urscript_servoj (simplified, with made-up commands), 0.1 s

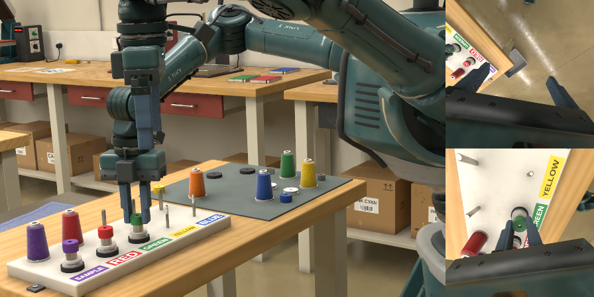R joints 105 28 -121 86 -74 68 155, 514 -152 67, 0 0 -100, -97 24 0, 23. L joints 128 31 -111 95 -58 88 -123, 448 129 280, 0 0 -100, 0 100 0, 110. Torso joints 411. Base. Camera 339 1143 479, 1 -98 -22, -100 0 -5
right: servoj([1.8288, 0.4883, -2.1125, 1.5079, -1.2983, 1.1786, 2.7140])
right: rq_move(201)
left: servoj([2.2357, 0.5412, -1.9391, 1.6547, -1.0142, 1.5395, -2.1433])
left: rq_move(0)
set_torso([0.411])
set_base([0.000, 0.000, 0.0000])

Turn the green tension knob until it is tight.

right: servoj([1.8331, 0.4862, -2.1199, 1.5076, -1.2927, 1.1737, 2.8351])
right: rq_move(255)
set_base([0.000, 0.000, -0.0001])
